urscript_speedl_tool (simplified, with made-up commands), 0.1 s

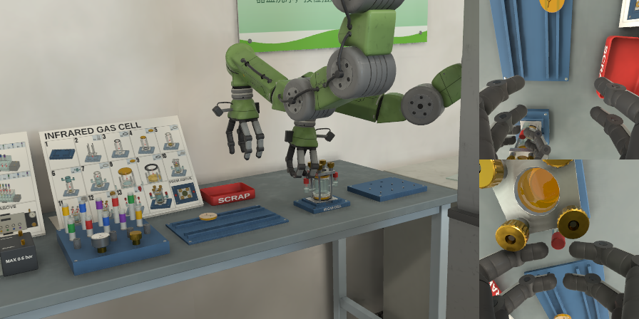R 151 372 1413, -12 99 -3, 24 0 -97, 19, tips 19 -17 130, 18 17 130, -18 11 130, -18 -11 130. L 0 288 1420, 0 100 0, -45 0 89, 74, tips 19 45 146, 18 -45 147, -18 -45 146, -18 45 146. Base. Camera 467, -1 21 98, 100 5 0

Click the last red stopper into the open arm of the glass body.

right: speedl(in_tool([0.026, 0.009, -0.169, 0.00, 0.00, 0.00]), a=5)
right: rq_move(161)
right: set_thumb([0.000, -0.032, 0.002])
right: set_index([0.000, 0.040, 0.015])
right: set_middle([0.000, 0.045, 0.000])
right: set_ring([0.000, -0.044, 0.000])
left: speedl(in_tool([0.000, 0.000, 0.000, 0.00, 0.00, 0.00]), a=5)
left: rq_move(105)
left: set_thumb([0.000, 0.000, 0.000])
left: set_index([0.000, 0.000, 0.000])
left: set_middle([0.000, 0.000, 0.000])
left: set_ring([0.000, 0.000, 0.000])
set_base([0.000, 0.000, 0.00])
